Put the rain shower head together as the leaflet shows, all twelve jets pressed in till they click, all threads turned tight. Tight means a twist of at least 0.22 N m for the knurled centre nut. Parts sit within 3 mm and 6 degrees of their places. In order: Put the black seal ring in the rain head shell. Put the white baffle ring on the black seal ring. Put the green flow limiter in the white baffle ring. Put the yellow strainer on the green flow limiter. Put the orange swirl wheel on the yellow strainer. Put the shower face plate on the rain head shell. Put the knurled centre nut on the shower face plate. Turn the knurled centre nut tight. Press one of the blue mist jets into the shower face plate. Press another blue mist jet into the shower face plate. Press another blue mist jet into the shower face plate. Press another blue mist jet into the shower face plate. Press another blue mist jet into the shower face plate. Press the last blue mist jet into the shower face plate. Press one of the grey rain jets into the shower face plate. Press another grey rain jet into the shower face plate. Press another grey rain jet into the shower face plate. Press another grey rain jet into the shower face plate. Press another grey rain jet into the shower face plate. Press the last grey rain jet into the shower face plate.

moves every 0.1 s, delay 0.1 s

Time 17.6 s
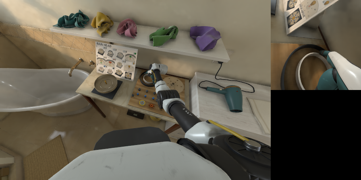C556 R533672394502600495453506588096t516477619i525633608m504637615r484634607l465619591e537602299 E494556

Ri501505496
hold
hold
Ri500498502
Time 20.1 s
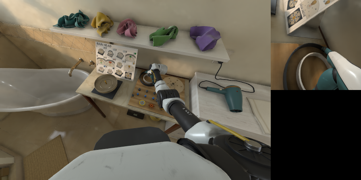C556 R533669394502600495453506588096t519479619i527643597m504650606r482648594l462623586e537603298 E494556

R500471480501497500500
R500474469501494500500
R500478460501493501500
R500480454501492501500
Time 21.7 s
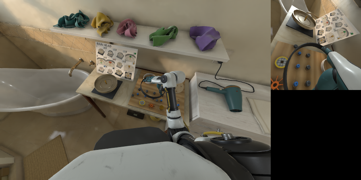C556 R533644346500600500429500570096t519479619i527643597m504650605r482648594l462623585e550628260 E494556

B500501502
B499507512
B497517528
B494527544
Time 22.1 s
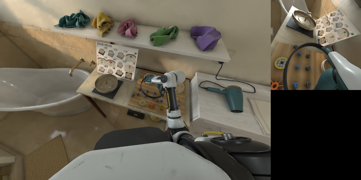C556 R532644346500600499429500570096t519479619i527643597m504650605r482648594l462624585e546628260 E494556

B493534556
B492537561
B492535559
B494529549
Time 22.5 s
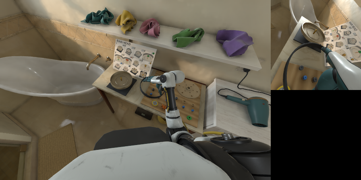C556 R532643346500600499429501570096t519479619i527643597m504650605r482648594l462624585e548628260 E494556

B496520534
B498509516
hold
hold
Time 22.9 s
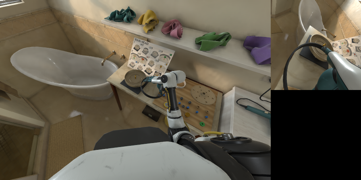C556 R534643346501600500429501570096t519479619i527643597m504650605r482648594l462624585e553628260 E494556

hold
hold
hold
hold
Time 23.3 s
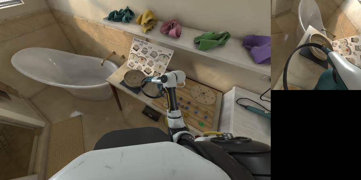C556 R533644346500600499429500570096t519479619i527643597m504650605r482648594l462624585e550628259 E494556

hold
hold
R493499507500499500500
R485499515500498500500
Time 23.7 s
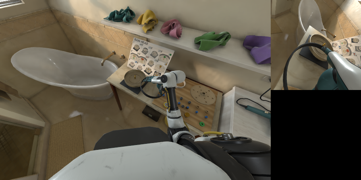C556 R533644346500600499428501570096t519479619i527643597m504650605r482648594l462624585e549628261 E494556

R476499524500496499500
R471499530499495499500
R465499537499494499500
R462500541500494498500
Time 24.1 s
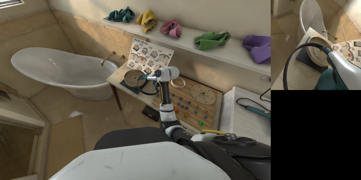C556 R523644357501600498425502566096t519479619i527643597m504650605r482648594l462624585e536623273 E494556

R461503543500494498500
R461505542500494499500
R465506538500494499500
R469505533501495499500
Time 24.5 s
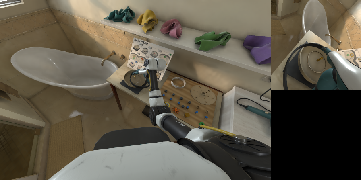C556 R508646374503600497419504559096t519479619i527643597m504650605r482648594l462624585e525611288 E494556

R475504527501496499500
R480502520501497500500
R489500511
R496499503501500500500
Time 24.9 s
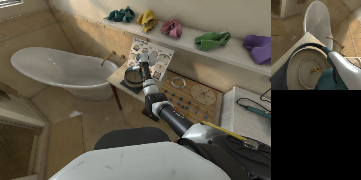C556 R499648384504600496416506554096t519479619i527643597m504650605r482648594l462624585e521601297 E494556

hold
hold
R499498499
R499501500500500498500
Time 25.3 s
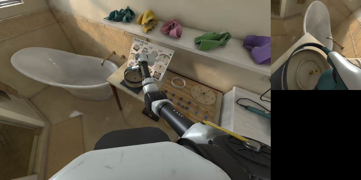C556 R499648385504600497416505554096t519479619i527643597m504650605r482648594l462624585e521602297 E494556

R499505502499500494500
R500507502499500492500
R500506502499500494500
R500507500
